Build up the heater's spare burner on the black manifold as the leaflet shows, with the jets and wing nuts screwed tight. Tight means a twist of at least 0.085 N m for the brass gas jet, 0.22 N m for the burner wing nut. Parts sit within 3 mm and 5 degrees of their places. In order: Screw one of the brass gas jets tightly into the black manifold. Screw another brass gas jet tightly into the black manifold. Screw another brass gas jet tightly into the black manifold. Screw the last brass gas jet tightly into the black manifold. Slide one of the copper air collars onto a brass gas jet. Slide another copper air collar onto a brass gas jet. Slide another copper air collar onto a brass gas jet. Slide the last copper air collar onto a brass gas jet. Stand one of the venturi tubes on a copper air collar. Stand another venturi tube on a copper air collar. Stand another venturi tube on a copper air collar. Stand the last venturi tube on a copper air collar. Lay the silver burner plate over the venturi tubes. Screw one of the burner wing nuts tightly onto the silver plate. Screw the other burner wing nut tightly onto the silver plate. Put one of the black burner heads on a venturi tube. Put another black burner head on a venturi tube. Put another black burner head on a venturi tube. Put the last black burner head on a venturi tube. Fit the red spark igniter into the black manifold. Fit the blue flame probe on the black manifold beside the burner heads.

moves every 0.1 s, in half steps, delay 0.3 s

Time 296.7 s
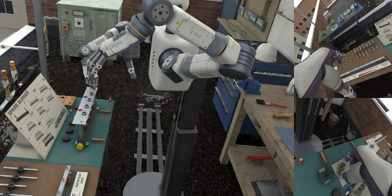C531 R435705607501600500554500416001t509537624i516562624m506545563r490543556l478541551e473631678 L484585417500600500599500514096t515512623i521394624m504394625r487393622l472396602e578574436

R498498499500474500500t504504499i500498499
R499496497500478500500t499499500i500501500
R501492498500494500500t499497499i500503500
R501478498500516500500t499495499i500505500
R500464500500528500500t503487500i499510501m500499505r500500503l500499504
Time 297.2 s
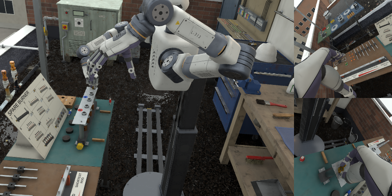C531 R435705607500600500563500422002t510536624i516563624m506545563r490543556l478541551e472632677 L484585416500600500599500514096t515512623i521394624m504394625r487393622l472396602e578574436

R499452502502522501500t505489501i499511501m500499506r500499504l500499503e518470522
R500446500t505493501i499506501m500500506r500498507l501498506
R500452500500502500500t503499500i500498500m500500506r500499504l500500503
R500466500i500495500m500500505r500501503l500500503
R499482502r500500502l500500502
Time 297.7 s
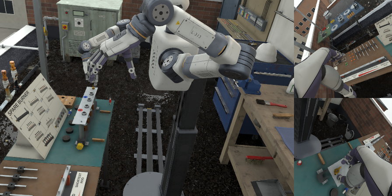C531 R435696607500600501552501415020t512524624i515574625m506544568r490542559l478540554e474628679 L484585417500600500599500514096t515512623i521394624m504394625r487393622l472396602e578574436

R500492500t501500500m500500502
Rr500500502
Rr500500502l501500501
Rr500499501 B500500501
Rr500499501 B500500508
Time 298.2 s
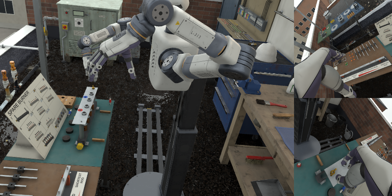C531 R435690606500600500552500415018t515524624i515570625m506544574r490541564l478540558e475625681 L484585416500600500599500514096t515512623i521394624m504394625r487393622l472396602e578574436

B500500522
R500500500 B500500538
B500500552
B500500562
B500500568
B500500570
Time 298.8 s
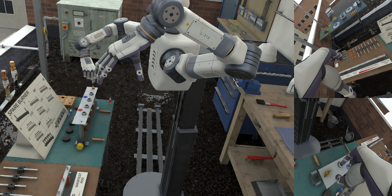C531 R432690599500600500557500418018t515524624i515570625m506544574r490540566l479540559e468625675 L493585413500600500598500520096t515512623i521394624m504394625r487393622l472396602e586574438

B500500567
B500499561
B500499552
B500500540
B500500525
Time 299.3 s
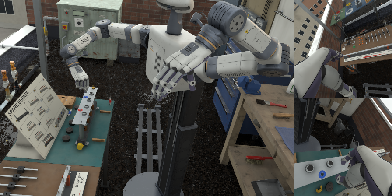C531 R426690568500600501576500435018t515524624i515570625m506544574r490540566l479540559e442625651 L532585402500600500590500543096t515512623i521394624m504394625r487393622l472396602e615574450

B500500510
hold
hold
hold
hold
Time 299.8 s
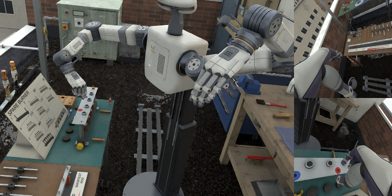C531 R427690552500600501584500445018t515524624i515570625m506544574r490540566l479540559e431625636 L552585401500600500584500555096t515512623i521394624m504394625r487393622l472396602e629574460

hold
R485510503501492498500t500499500i500501500
R465524510502482497500
R449538517503474495500
R442546524505468496500
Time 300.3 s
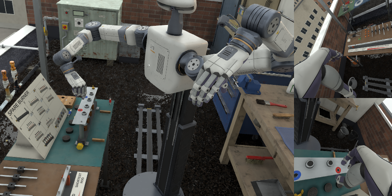C531 R426690552500600500583500445018t515524624i515570625m506544574r490540566l479540559e431625637 L552585401500600500584500554096t515512623i521394624m504394625r487393622l472396602e628574459

R446550534506464497500
R454552540508462498500
R467558546511464502500
R475568548511464504500e494516466
R481578542511464504500e494520462
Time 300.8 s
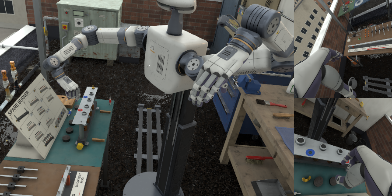C531 R414700558503600504594498466019t515523624i515571626m506544574r490540566l479540559e428630627 L552585401500600500584500555096t515512623i521394624m504394625r487393622l472396602e628574459

R485588535511464504500
R494590527511464504500
R506584522510464503500
R528568519509464501500
R545552519507466500500
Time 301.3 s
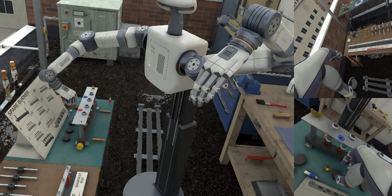C531 R407719569499599513600501499019t515523624i515571626m506544574r490540566l479540559e426636617 L552585401500600500584500555096t515512623i521394624m504394625r487393622l472396602e628574459

R550532517505472499500e504506505
R544516516503480499500e501498510
R526506508501488498500
hold
hold
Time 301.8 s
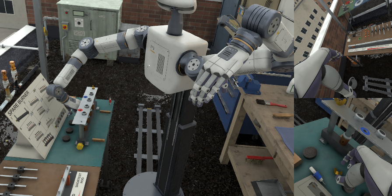C531 R415735575493598519596501529019t515523624i515571626m506544574r490540566l479540559e428643612 L552585401500600500584500555096t515512623i521394624m504394625r487393622l472396602e628574459

hold
hold
hold
R502498501
hold
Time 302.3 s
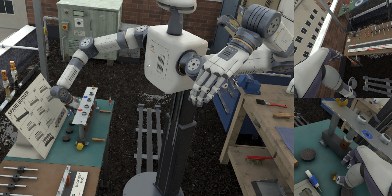C531 R418736576493598519594500534019t515523624i515571626m506544574r490540566l479540559e428643613 L552585401500600500584500555096t515512623i521394624m504394625r487393622l472396602e629574459

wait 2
R500514500
R500526500
R500524500
R500514500
R499510502
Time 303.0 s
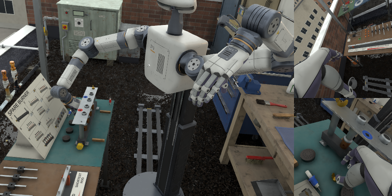C531 R418736576493598519594500534019t515523624i515571626m506544574r490540566l479540559e428643612 L552585401500600500584500555096t515512623i521394624m504394625r487393622l472396602e629574459

Rt499499501
R496510502
R493508500t499498501
R488510500t498497501
R487510499
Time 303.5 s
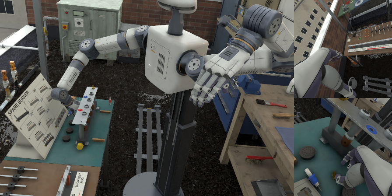C531 R418739576492598519594501534018t516524624i515571626m506544574r490540566l479540559e428645611 L552585401500600500584500555096t515512623i521394624m504394625r487393622l472396602e629574459

R488510497t498493501
R488512497t498492501
R489512498t499495500
R489508498t499498500
R490504497t500501500
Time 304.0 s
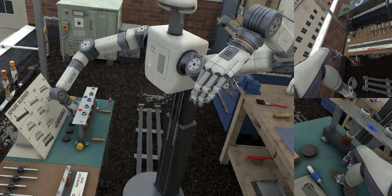C531 R416739575492598519594501534019t515523625i515571626m506544574r490540566l479540559e428646609 L552585401500600500584500555096t515512623i521394624m504394625r487393622l472396602e629574459

R489502496t500503500
R489502496t501504500
R487496495
R490480497
R496466500
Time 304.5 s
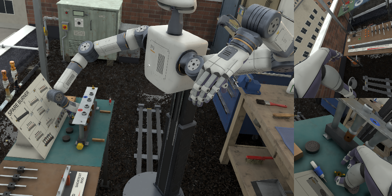C531 R413741574493598519594500534023t514520625i515571626m506544574r490540566l479540559e429647606 L552585401500600500584500555096t515512623i521394624m504394625r487393622l472396602e629574459

R499472502
hold
hold
hold
hold
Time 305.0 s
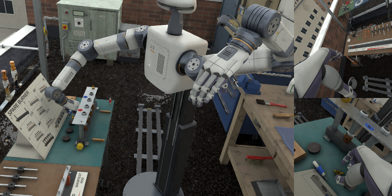C531 R411736574493598519594500534020t515523625i515571626m506544574r490540566l479540559e428645607 L552585401500600500584500555096t515512623i521394624m504394625r487393622l472396602e629574459

hold
R500498500500496500500t500504499i500497499
R497496501500490500500t501509498i501492498m500500498r500500498l500500499
R497496498500482500500t500503499i500497499m499500500r499500500l500499500
R498496499500480500500t500506499i500495499m500500498r500500498l500500499
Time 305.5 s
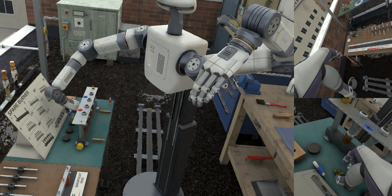C531 R411736574493598519594500534020t515523625i515571626m506544574r490540566l479540559e428645607 L552585401500600500584500555096t515512623i521394624m504394625r487393622l472396602e629574459

R501496498500482500500t500496501i499504501m500500501r500500501l500500501e496490495
R500496500500488500500t500502500i500499500r500501500
R500498500500492500500t499496501i499503501r500500501
Rt500497501
hold
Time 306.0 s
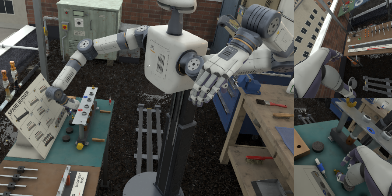C531 R410735573491598518589500547010t515529623i516566624m506544573r490540565l479539559e427643606 L552585401500600500584500555096t515512623i521394624m504394625r487393622l472396602e629574459

hold
R500512500t500504499i500498500
R500524500t501509498i501494499m500500499r500500499l500500499
R500532500t500504500i500498500m500500501r499500500l501500500
R500532500t500506499i500495499m500500499r500500499l500500499
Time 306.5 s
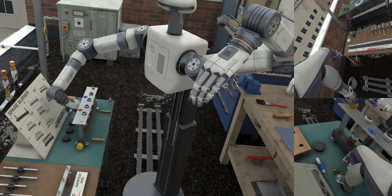C531 R410735573490598518587500550016t515525625i515569625m506544574r490540566l479539560e427643606 L552585401500600500584500555096t515512623i521394624m504394625r487393622l472396602e629574459

R500526500t499496501i499501501m500500501r500500501l500500501
R497518501
R500510500
Ri500501500
Rt500497500
